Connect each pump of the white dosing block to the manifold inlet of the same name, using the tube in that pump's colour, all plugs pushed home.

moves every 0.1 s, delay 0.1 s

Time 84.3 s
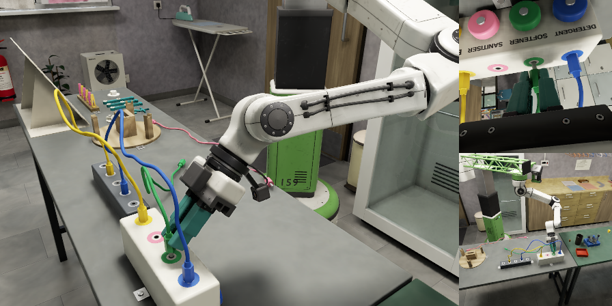C525 R475591366442572462555501417015e589529401

R500510501500500499500
R500513500
R499515500501500497500
R499517500502500497500
R499519500503500497500
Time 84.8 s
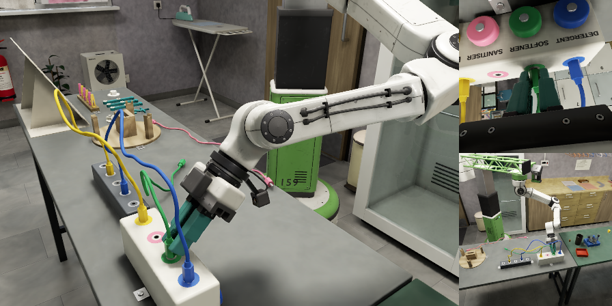C525 R475593366442572462555500417015e589531402

R499516500502500497500e492500496
hold
R500511500501500498500
R500506500500500500500
R500502501500500500500
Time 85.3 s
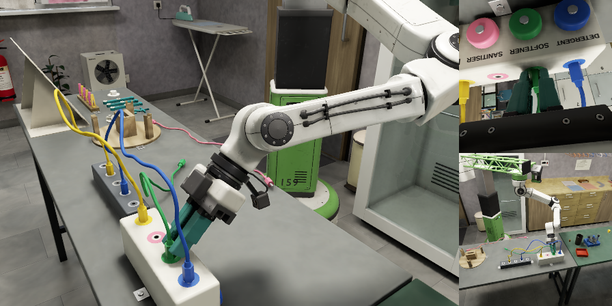C525 R475594366442571461555500417015e589531401

R500499501500500500500
R499498501
hold
hold
R500499501500500501519
hold
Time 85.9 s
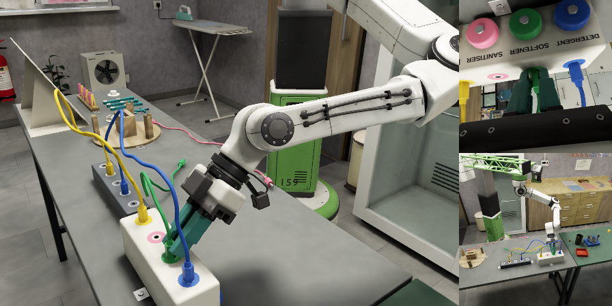C525 R475594366442571461555500417015e589532402

R500500500
R500500500500500500500
R500500500
hold
hold
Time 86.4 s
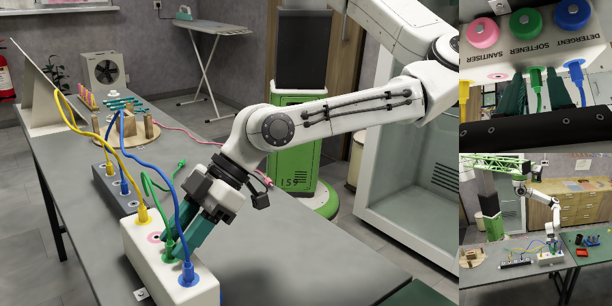C525 R475594366441571461555500417034e589532402

hold
R505495503502499499500
R510488508504498497500
R516478516508496495500
R519472525512494493500e509473494
R514474536514493491500e501475491
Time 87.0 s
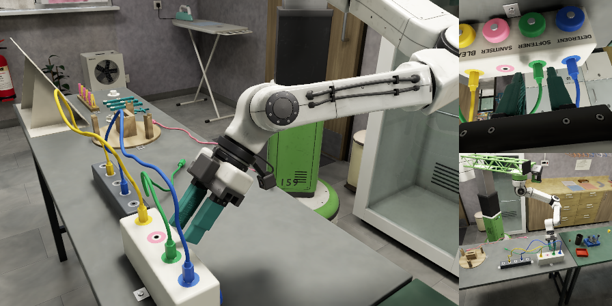C525 R480587371447577465559504419034e592528402

R505482546515493490500e489485489
R498489551515494490500e480493488
R495492552515494491500e474496488
R493495552515493491500e469499488
R492498552515493490500e466501488
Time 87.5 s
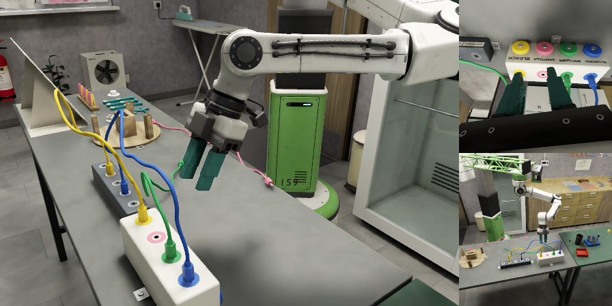C525 R481579395464592482570514430034e586521396

R492500552515493490500
R491500552515493491500
R491502552515493491500
R491503552515493491500e464513499
R491505552515493491500e464514501
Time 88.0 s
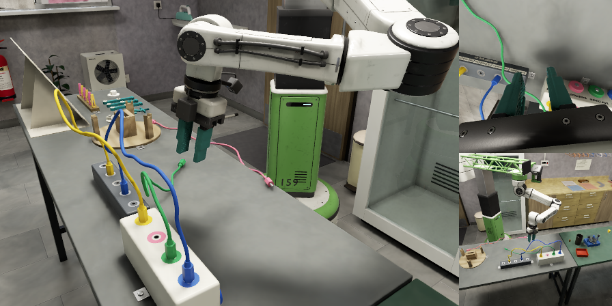C525 R477580423482598505581517444034e567525393

R490506551514493491500e465518504
R490508550515493491500e467522508
R490509550515493491500e469523511
R490511550515493491500e471525514
R489513550515494491500e474527517
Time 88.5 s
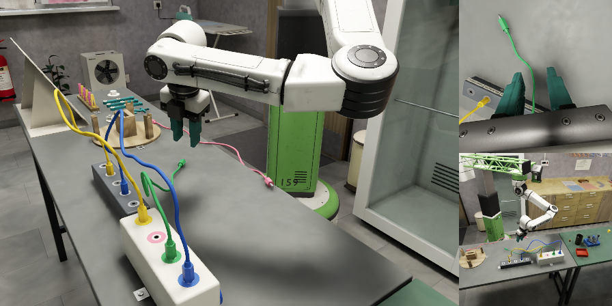C525 R472584450497596529590515460034e549535396

R489516548515494491500e477528519
R488519546514493492500
R488523544514493492500
R489526539515493491500
R492526529515493491500
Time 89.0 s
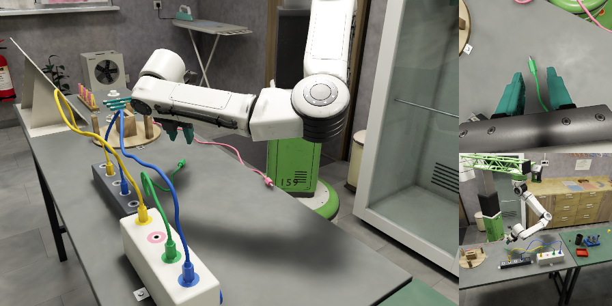C525 R466594475507584554596508475034e537550406

R494525519514493492500
R497519509510494494500
R499512503506496496500
R500506500503498498500
hold
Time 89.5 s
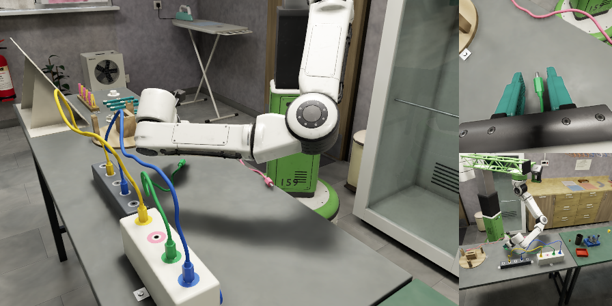C525 R464604482510571570599500486034e537561417

hold
hold
hold
R499505499500501501500e499499499
R499512499e498500500
R500516499
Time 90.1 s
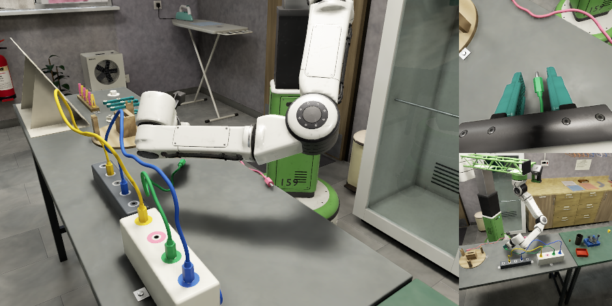C525 R464605482510571570599500485034e537562417

R500517500
R500515500
R500511500500500500466
R500508500
R500505500
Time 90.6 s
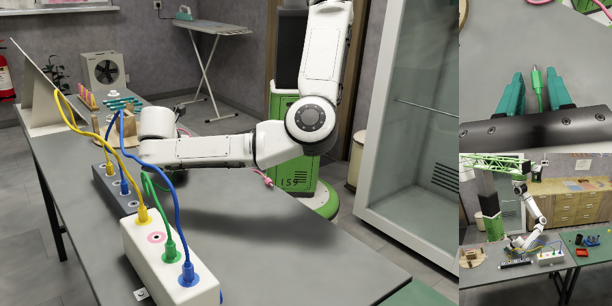C525 R464613482510571570599500485034e537564419

R500503501
hold
hold
hold
hold
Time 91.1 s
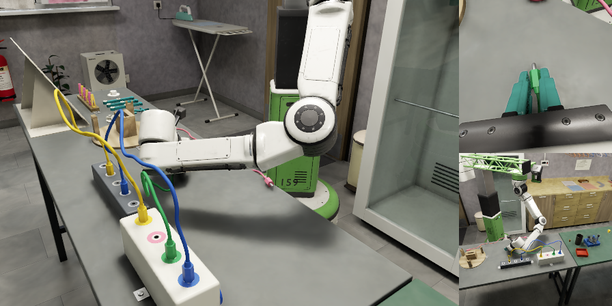C525 R464614482511571570599500485016e537564419

hold
R499496500498501502500
R499490499495502503500
R499480494491504505500
R499474488488507508500
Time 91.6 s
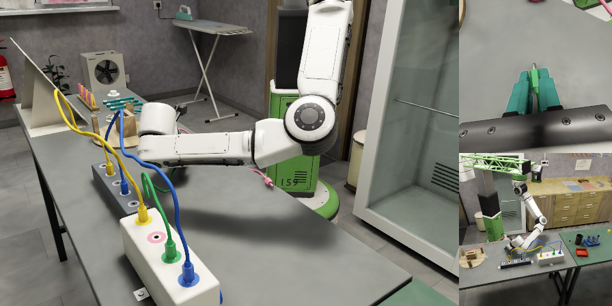C525 R464612481510574566598502483015e537563418

R497474481486508509500
R497479476485508509500e493472477
R496483472485507509500
R496486470485507509500
R496487469485508509500
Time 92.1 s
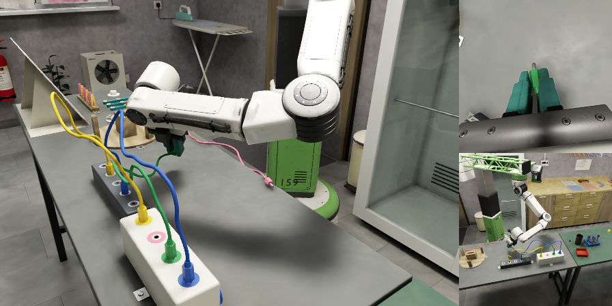C525 R462600469503590543594512467015e534550407

R496489468485508509500
R495490468485508510500e502476485
R495491468484507510500e504476485
R495492468484507509500e505478487
R495492468485508509500e507480489
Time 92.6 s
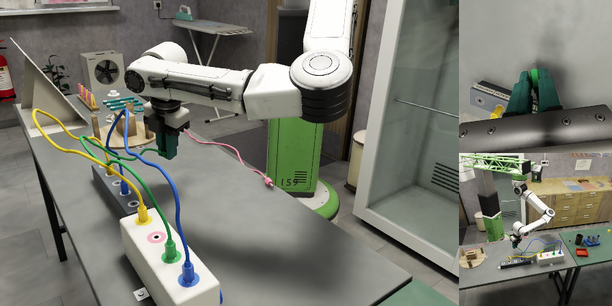C525 R460595452490598517585517450015e535538399

R494493468485508509500e508482490
R494494468485507510500e510483490
R494495468485507510500
R493495467485508509500
R492497468485508509500
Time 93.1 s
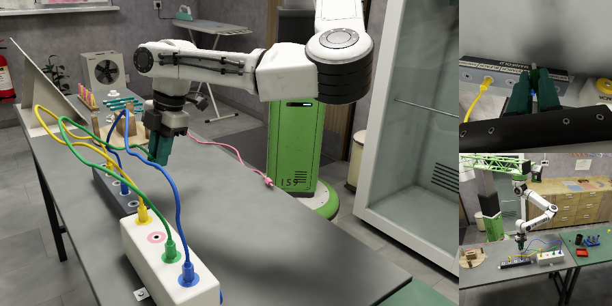C525 R456592435474596492574515434015e539528394

R491500469484507509500e510490495
R489504470484507510500e507492497
R487508474485508510500
R487510480485508510500
R489510487486507509500
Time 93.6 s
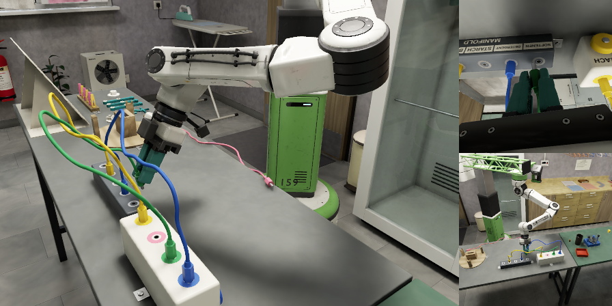C525 R450594420455585472561506421015e544524392

R492508493489505507500
R495505497493503504500
R498502499496502502500
hold
hold
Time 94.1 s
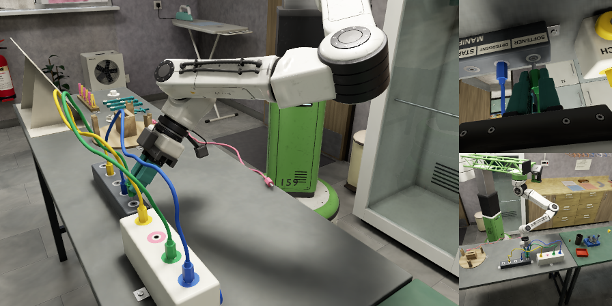C525 R447597417445575463555500417015e545528393

hold
R500503500
R501506500
R501507500
R500508499e499502501
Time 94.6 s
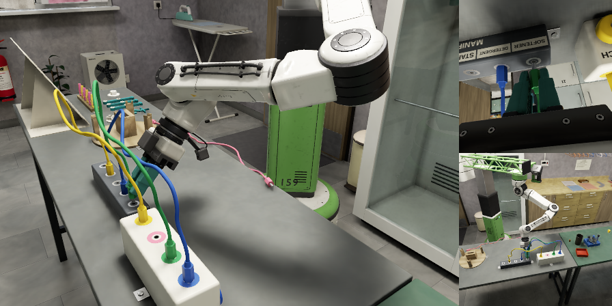C525 R447599417445575464555500417015e545529393

R500509500e499503501
R500510500e499505502
R500513500501500499500e498505502
R500514500502500498500
R500517499502500497500
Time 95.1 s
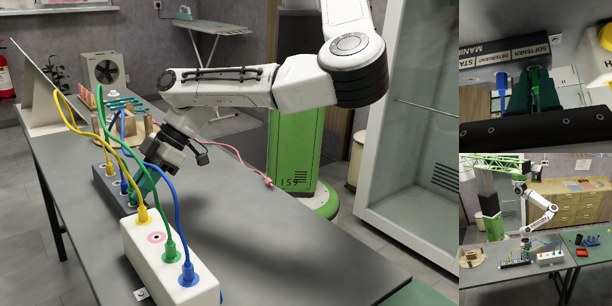C525 R447601417444575463555500417015e545530394

R500518499502500496500
R500516499
hold
R501510500501500499500
R501504500500499500500
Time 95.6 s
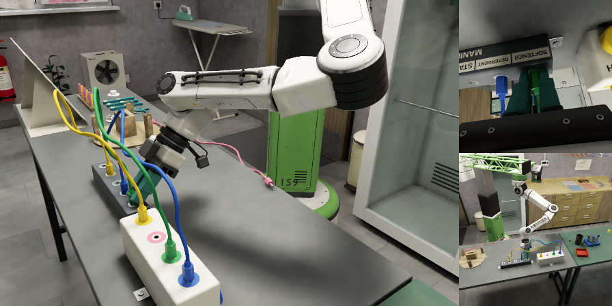C525 R447603416445575464555500416015e545531394

R501500500500499500500
R501497500500500500500
hold
hold
R500498500499500500519
R500499500
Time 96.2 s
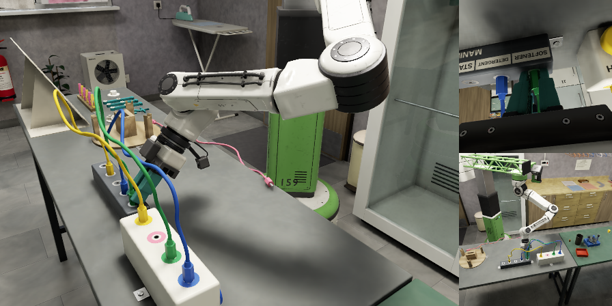C525 R447603416444574463555500417015e546532394

R500500500
hold
hold
hold
hold
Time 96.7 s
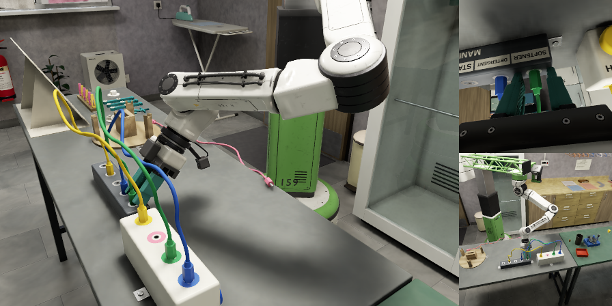C525 R447603416444574462555500417034e546532394

hold
R502497502500502498500e497492497
R505493504499504496500e495486495
R510486507497507492500e493477492
R515481510496510489500e491469490
R517479511495512487500
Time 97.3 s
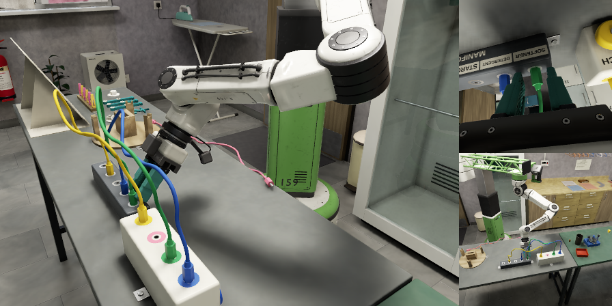C525 R450600418446577464550495414034e544526392

R519480511495513486500
R521483512495513485500
R523487512495513485500
R525491513495513486500e488472498
R526493513495512486500
